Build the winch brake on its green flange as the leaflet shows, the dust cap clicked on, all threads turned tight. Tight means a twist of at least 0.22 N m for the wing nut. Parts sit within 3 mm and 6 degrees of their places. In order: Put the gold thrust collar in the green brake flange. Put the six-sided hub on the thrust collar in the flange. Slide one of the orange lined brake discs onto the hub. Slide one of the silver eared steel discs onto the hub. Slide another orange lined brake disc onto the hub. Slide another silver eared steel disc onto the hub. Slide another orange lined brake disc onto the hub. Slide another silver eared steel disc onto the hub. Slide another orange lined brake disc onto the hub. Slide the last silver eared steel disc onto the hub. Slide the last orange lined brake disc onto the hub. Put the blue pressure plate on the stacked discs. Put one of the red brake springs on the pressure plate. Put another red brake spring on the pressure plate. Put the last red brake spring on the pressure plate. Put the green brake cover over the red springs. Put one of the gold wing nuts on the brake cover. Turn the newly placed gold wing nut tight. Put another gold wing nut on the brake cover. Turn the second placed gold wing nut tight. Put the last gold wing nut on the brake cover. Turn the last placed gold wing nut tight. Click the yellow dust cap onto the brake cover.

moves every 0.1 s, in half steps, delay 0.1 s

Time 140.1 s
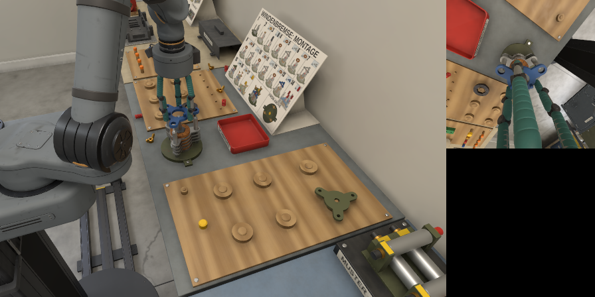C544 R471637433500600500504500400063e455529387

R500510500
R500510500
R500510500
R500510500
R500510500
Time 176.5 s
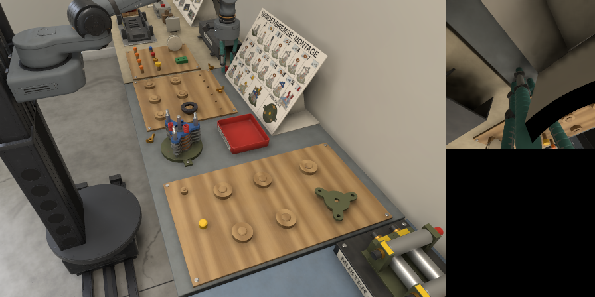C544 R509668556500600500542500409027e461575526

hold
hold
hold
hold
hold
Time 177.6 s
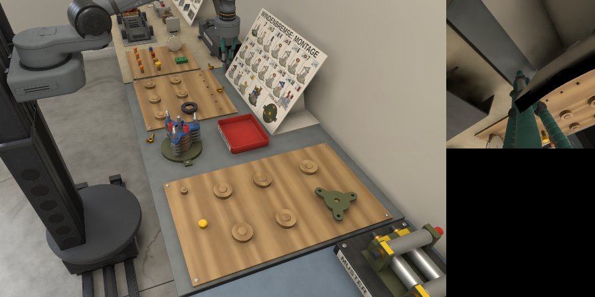C544 R509664556501600500542500409014e460572526

R492420472499508502500
R486416456499508502500
R480422437500508500500
R475432425499508502500
R472444416499508502500
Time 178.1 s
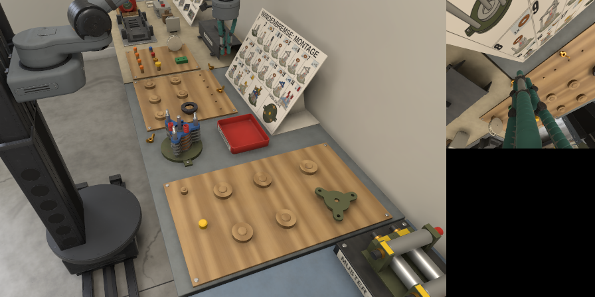C544 R506643546501600500536500407014e456554517

R470456413499508502500
R468464408499510502500
R467470404499510504500e470456428
R467476402499508504500e470462428
R469482403499508502500e469466432
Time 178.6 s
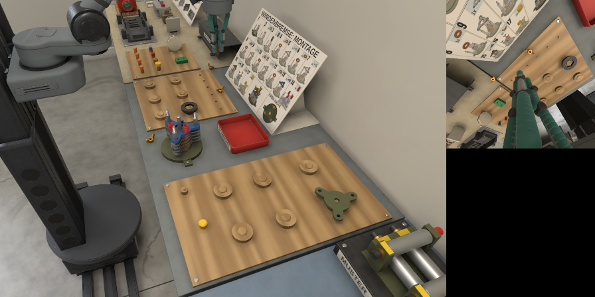C544 R498631523501600501528500404014e447537499

R469486403499508502500
R467488402499508502500
R467492402499508502500
R467494402497510501500
R470498401497508501500
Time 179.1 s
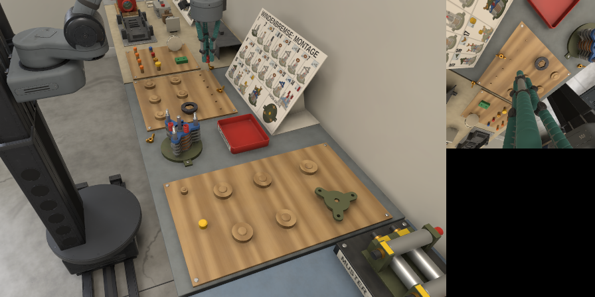C544 R490627496500600501521501402014e438529481

R470500401499508502500
R469502403499508502500
R467504402500510500500
R467506402500510500500
R469508403500508500500
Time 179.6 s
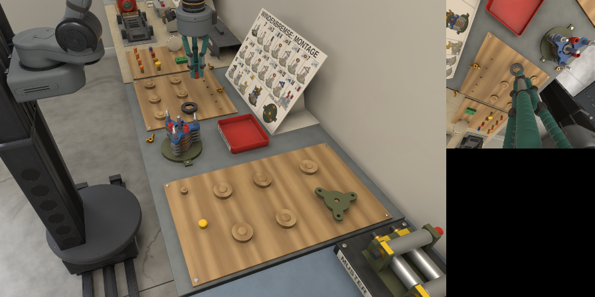C544 R481628469500600501512501401014e429525466

R470514401497508501500
R471516405497508501500
R474518421499506502500
R480522442500506500500
R491530468
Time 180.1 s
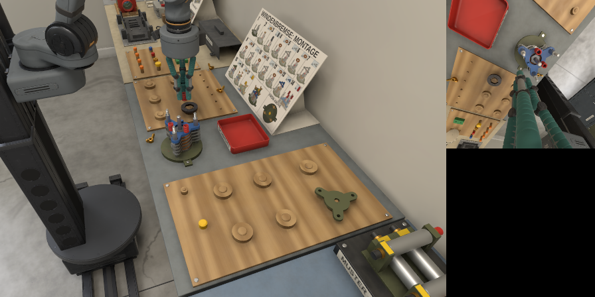C544 R473631444499600501505501400014e425525452

R497536491
R500540500
R501538503
R500528500
R500516500
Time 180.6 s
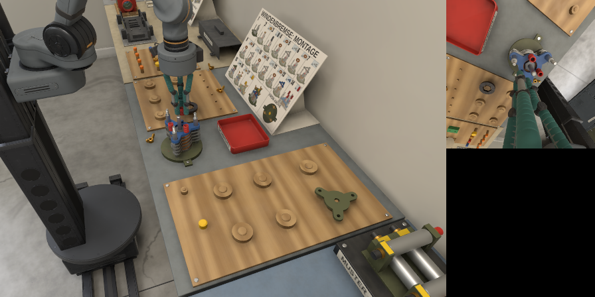C544 R472641440500600501504501400014e430527449

hold
hold
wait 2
R499502497
R498504493
R498504493498500499500
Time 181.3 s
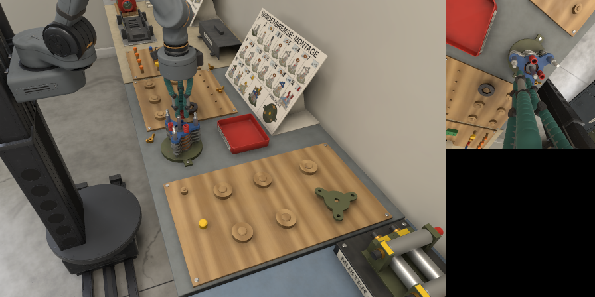C544 R472643439500600501504501400014e431528449

R499506496
R501506498
R500508500
R500508500
R500508500
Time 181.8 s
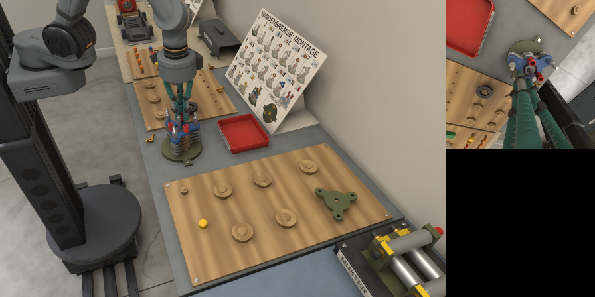C544 R472645438500600500504500400014e432528448

R500508500
R500506500
hold
hold
R500500500500500500511
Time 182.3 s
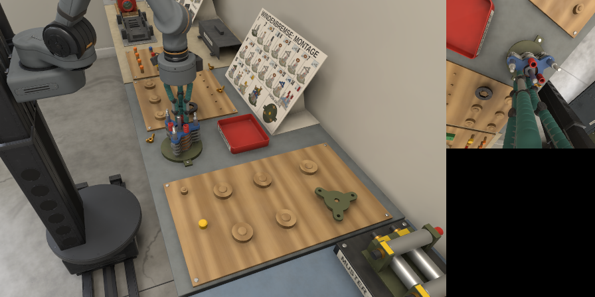C544 R472646438500600500504500400014e433529448

hold
hold
hold
R500496500
R500478500
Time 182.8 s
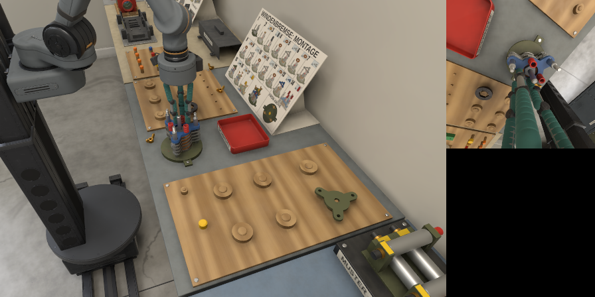C544 R472646438500600500504500400025e433529448

R500456500
R500436500
R499426502
R499434502
R500450500
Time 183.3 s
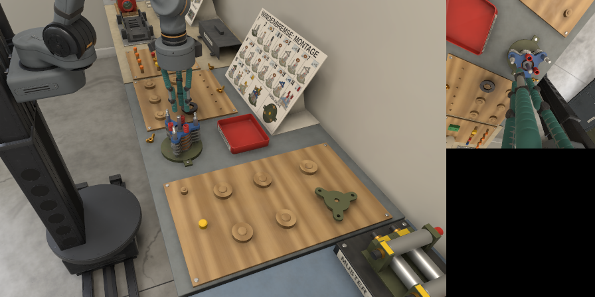C544 R472633438501600500504500400025e425525450

R500474500
R501492498
hold
hold
hold
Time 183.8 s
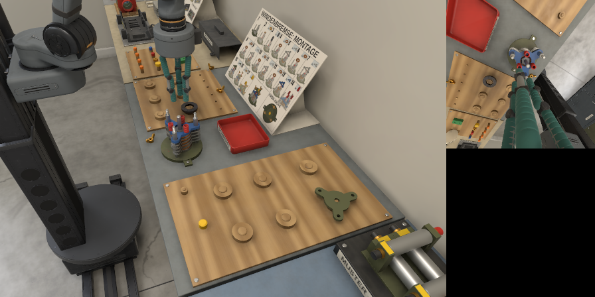C544 R471627438500600500504500400025e421523451

B500496500
B500490500
R503500499 B500483500
B500476500
B499469500
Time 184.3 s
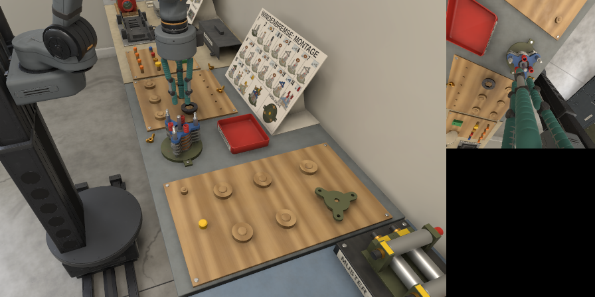C544 R473627434500600499504499400025e423523447

B499463500
B500457500
B499451500
B499446500
B499442500
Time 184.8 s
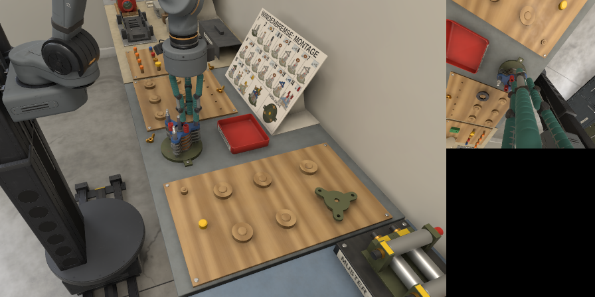C544 R481627412500600499504499400025e429523427

B499438500
B499434500
B499432500
B499430500
B498428499
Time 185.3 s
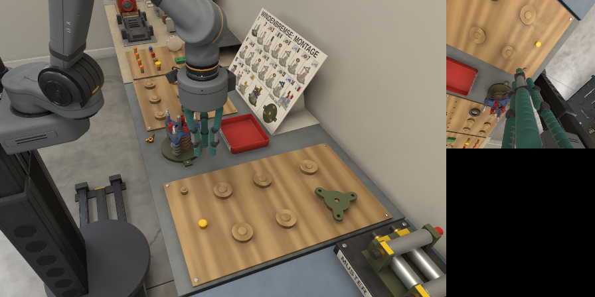C544 R492627379500600500504500400025e441523395

B499427499
B499427500
B498428500
B499429500
B500432500
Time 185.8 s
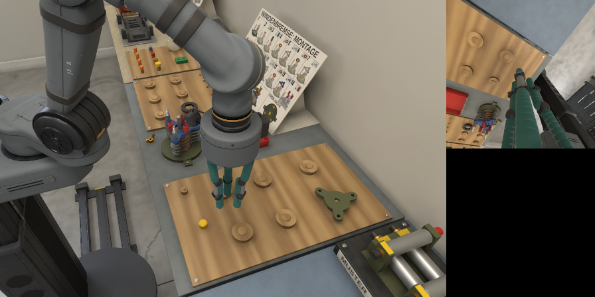C544 R505627341500600500503500400025e454523358

B499434500
B498437500
B499442500
B500447500
R501500504 B499451500
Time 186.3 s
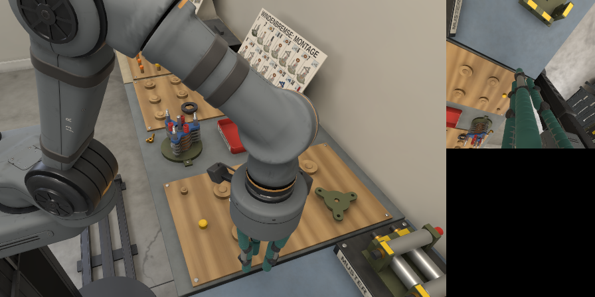C544 R516627309500600500503500400025e465523325

B499456500
B500462500
B500469500
B499476500
B499483500
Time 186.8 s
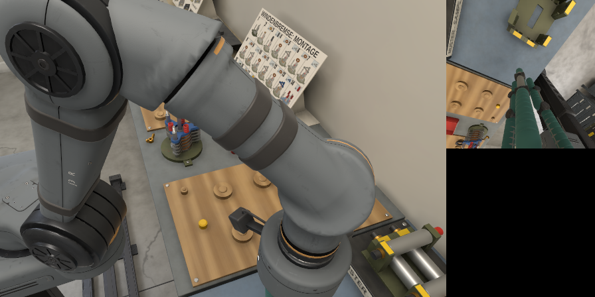C544 R523627289500600500503500400025e473523303

R497498501500500500500 B500489500
hold
hold
hold
hold
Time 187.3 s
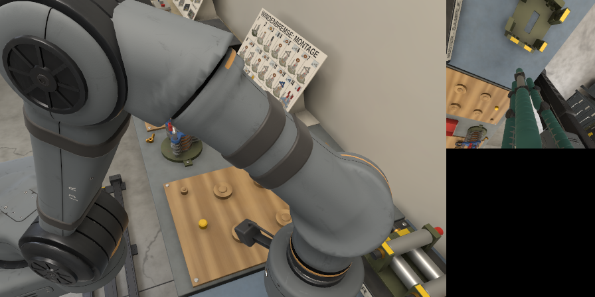C544 R524627286500600500503500400025e474523298

hold
hold
hold
R503502505500500500540
R516510528500500500540
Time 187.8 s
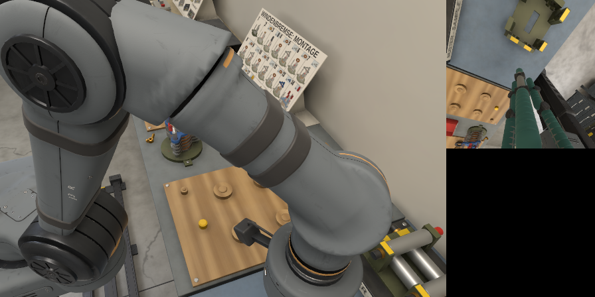C544 R524627286500600500503500400025e474523298

R535520555500500500540
R547526573500500500540
R549528580500500500539
R551526580
R550526582
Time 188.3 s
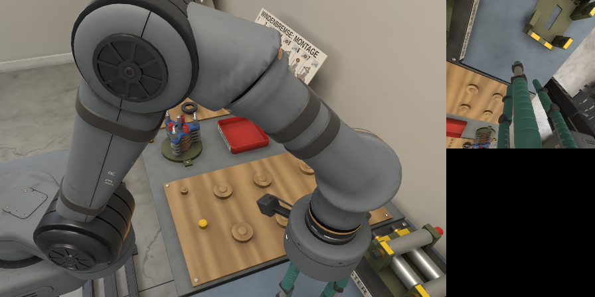C544 R534633303499600500503500400064e484526306

R550528582
R550528582
R551526580
R551526580
R551526580
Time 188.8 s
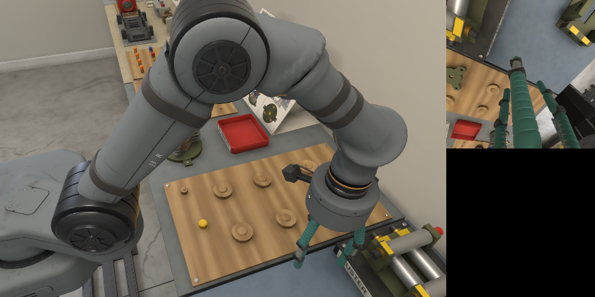C544 R548640325499600500503500400080e498533319

R552526581
R551526580
R550526582
R551526580
R552526581
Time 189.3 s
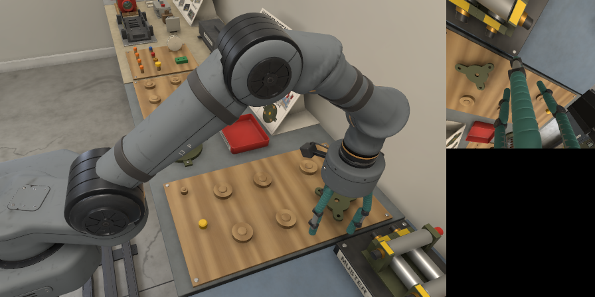C544 R562647347499600500503500400080e510545334

R552526581
R552524581
R547520573
R539516562
R530510545
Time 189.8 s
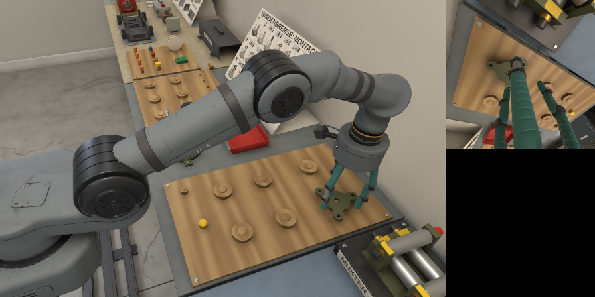C544 R574654368499600500503500400080e520564350

R521506527
R513502512
hold
R502500501
hold
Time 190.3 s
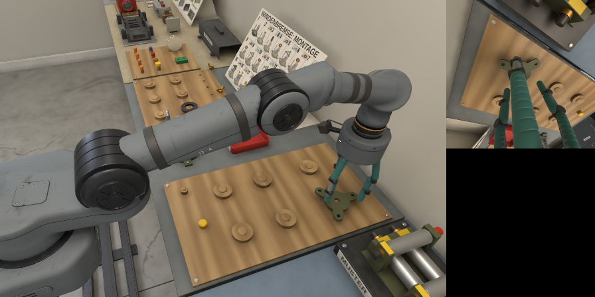C544 R578655373500600500503500400080e522575355

hold
hold
R500516500
R500534500
R499542502
R501538503
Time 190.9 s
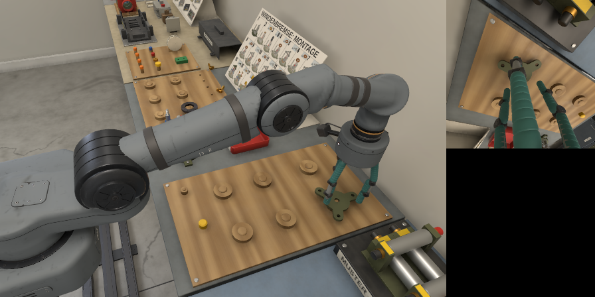C544 R578659373500600500503500400080e522576355

R500528500
R502516501
R500508500
hold
hold
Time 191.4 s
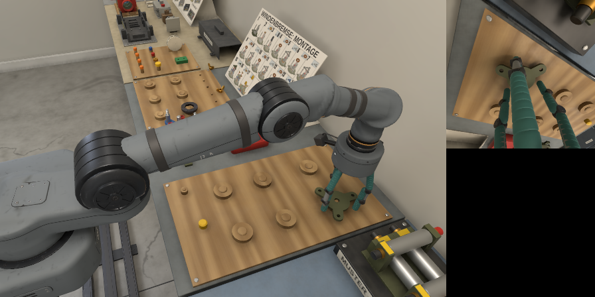C544 R578665374500600500503500400080e523579355

R500500500500500500474
hold
hold
hold
hold
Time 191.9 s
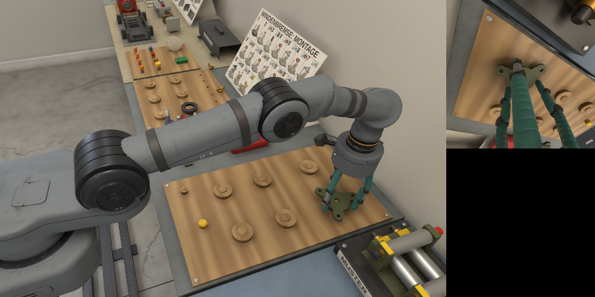C544 R578665374500600500503500400068e523579355

hold
hold
hold
hold
hold
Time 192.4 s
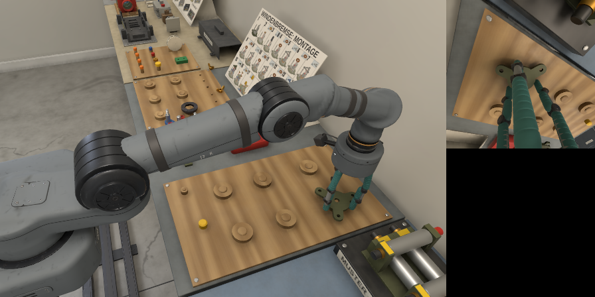C544 R578665374500600500503500400063e523579355

R500482500
R497466503
R475458513
R447460528
R423462539
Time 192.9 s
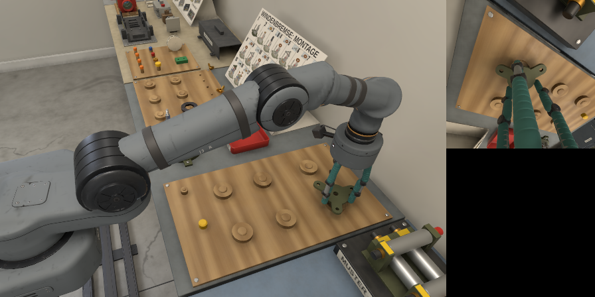C544 R574659376500600500503500400063e521573356

R409464545
R404466548
R404468548e445442516
R404472548
R404472546
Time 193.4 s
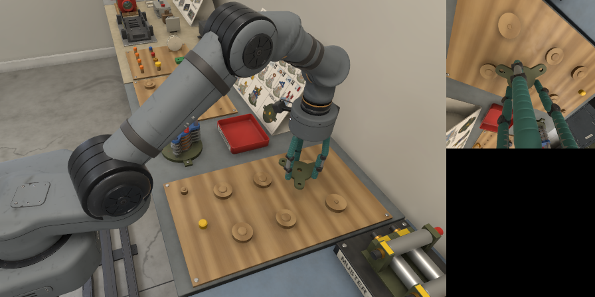C544 R551649389501600500503500400063e506550360

R403472550
R404472552
R405474550
R406476548
R407476549497498501500
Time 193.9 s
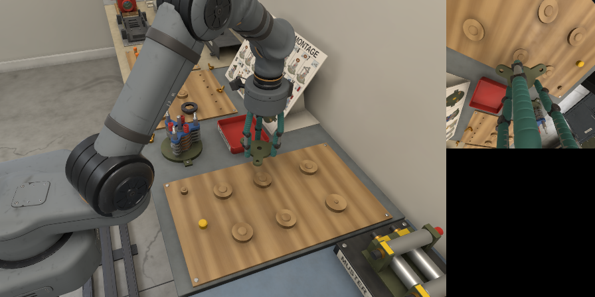C544 R525642402501600501503501400063e490538365

R407474551
R405476550499500502500
R406478548
R406478548
R407480549
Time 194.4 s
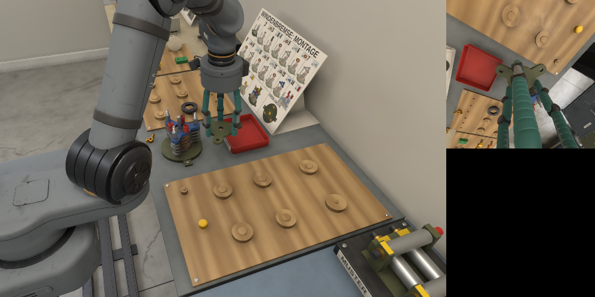C544 R499635416501600500504500400063e475532371

R419486544
R437492535
R459498523
R477502512
R490502505
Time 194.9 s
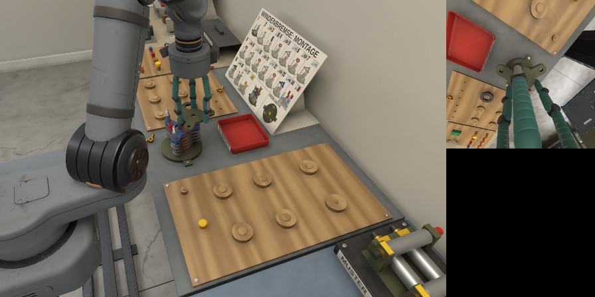C544 R482633425500600500504500400063e465530376

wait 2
R500500500
R497500501
R487502509
R474504517
R463506524
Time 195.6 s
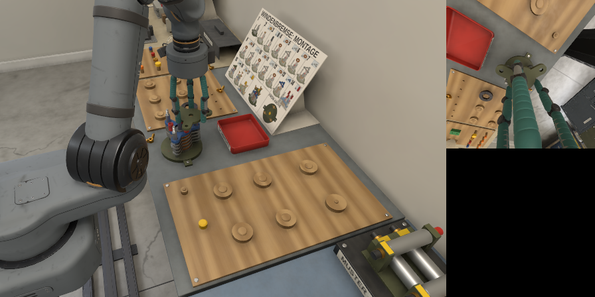C544 R480633426500600500504500400063e464530377

R458508529503500499500
R466506523
R477504514
R489506507
R497508503
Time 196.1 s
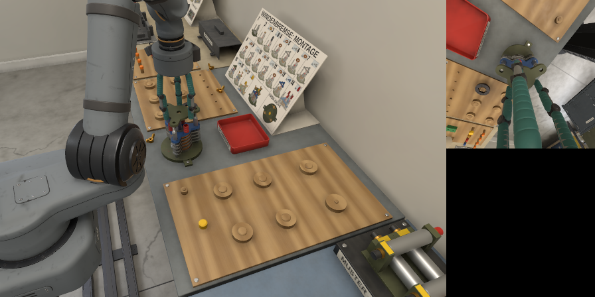C544 R471635432501600501504501400063e459531382

R500506500
hold
hold
hold
hold
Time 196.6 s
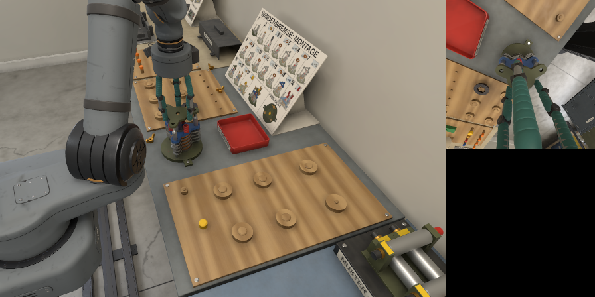C544 R470636432500600501504501400063e459532382

R500502500
R500504500
R500508500
R500508500
R500508500
R500512500
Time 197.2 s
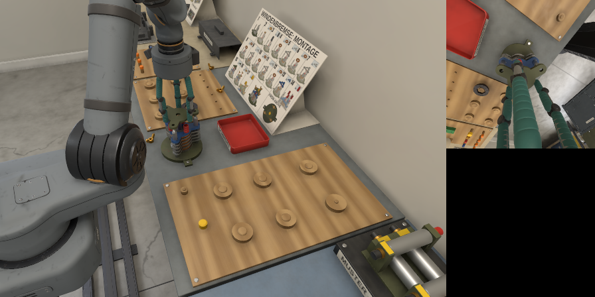C544 R470638433500600501504501400063e460532383

R500500500
hold
hold
hold
hold
hold
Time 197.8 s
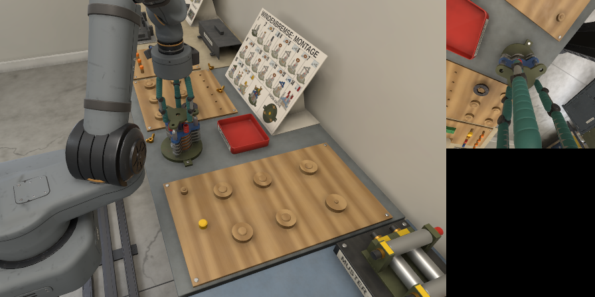C544 R470638432500600501504501400063e460532383

R500494500
R500490500
R500490500
hold
hold
hold
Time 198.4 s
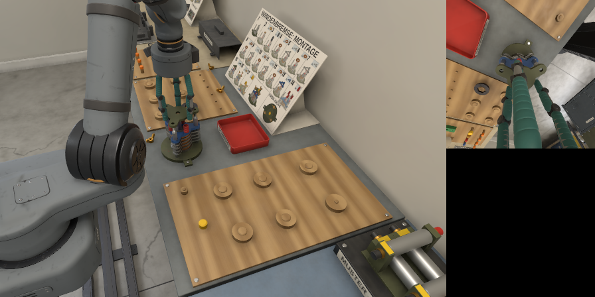C544 R470636432500600501504501400063e459531382

R500502500
R500504500
R500506500
R500508500
R500508500
R500508500502500501500
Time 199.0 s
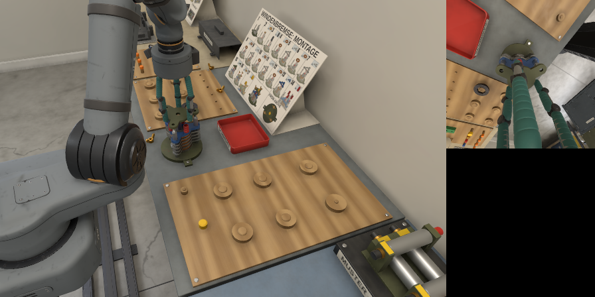C544 R470638433500600501504501400063e459532383

R500512500
R500500500500500500500
hold
hold
hold
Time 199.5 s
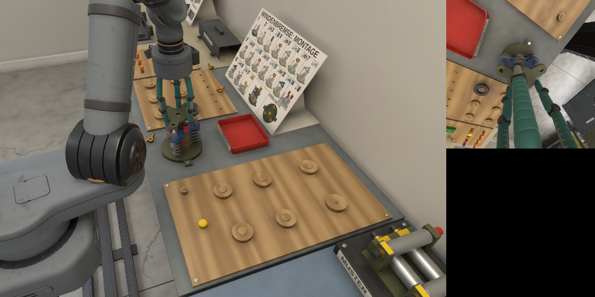C544 R470638433500600501504501400063e460532383

hold
hold
R501494498
R501488498
R500490500
hold
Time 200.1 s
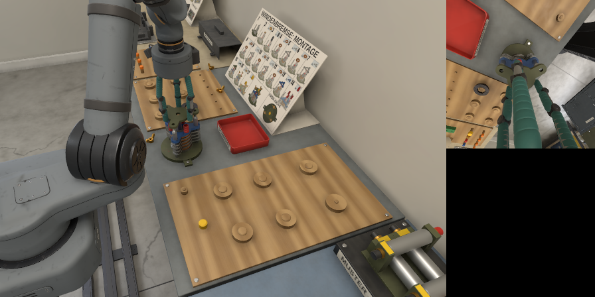C544 R470637432500600501504501400063e460532382

hold
hold
hold
R500502500
R501506498
R499508497
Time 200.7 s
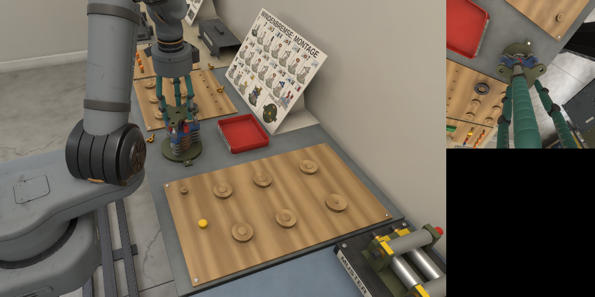C544 R470636433500600501504501400063e459532382

R498508499
R500508500
R500510500503500499500
R500514500
R500500500500500500500
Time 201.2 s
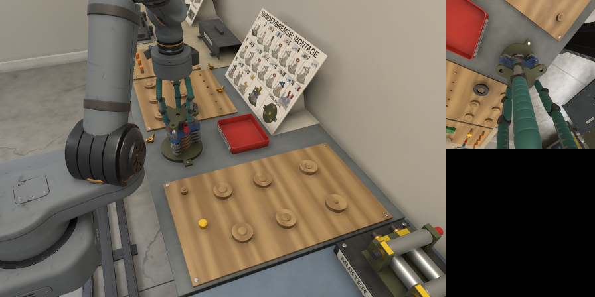C544 R470638432501600501504501400063e459532383

hold
hold
hold
hold
hold
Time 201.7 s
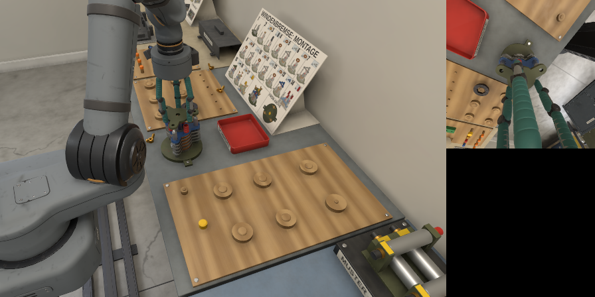C544 R470638432501600501504501400063e459532383

R500494500
R500488500
hold
hold
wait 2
R502502501
